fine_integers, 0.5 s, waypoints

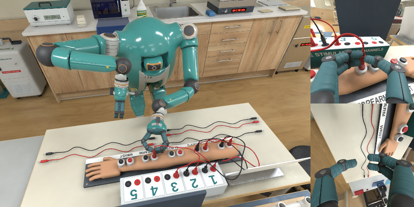R 412 -282 163, 18 -26 -95, 96 -16 23, 21, tips 0 -20 129, 12 19 130, -12 19 130. L 628 -182 108, 88 -42 -22, -43 -90 4, 4, tips 0 13 131, 12 -7 131, -12 -10 132. Base. Camera 1050 -325 780, -70 25 -67, 35 94 -1
41159,-28228,16252,21748,17914,-395,2139,0,-1980,12925,1151,1877,13046,-1152,1861,13044,62770,-18237,10812,21957,-4561,17419,372,0,1253,13053,1152,-667,13096,-1152,-991,13196,0,0,0

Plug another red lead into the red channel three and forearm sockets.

41172,-28221,16241,21751,17919,-399,2130,0,-2046,12908,1152,1889,13028,-1152,1887,13033,62754,-18156,9999,22022,-4546,17366,0,0,-661,11652,1152,828,12099,-1151,796,12118,15,3,-2
